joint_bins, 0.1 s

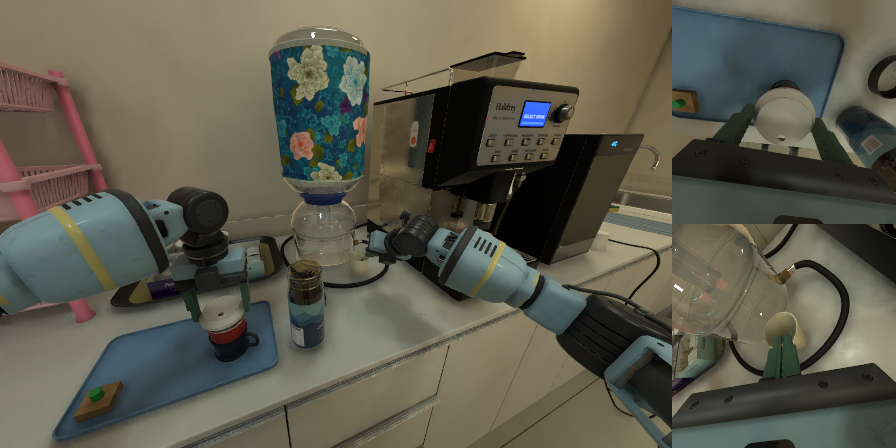R joints 101 46 -63 83 54 -55 -124, 742 -301 100, 78 14 -61, -13 -92 -38, 0. L joints 129 14 -92 64 99 -95 49, 608 85 109, 0 0 -100, -2 -100 0, 81. Torso joints 393. Base. Head -17 22. Camera 208 -28 434, 89 -27 -38, -30 -96 0

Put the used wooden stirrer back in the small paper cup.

126 127 128 127 126 130 129 65 127 128 128 130 127 129 129 210 128 128 128 128 128 128
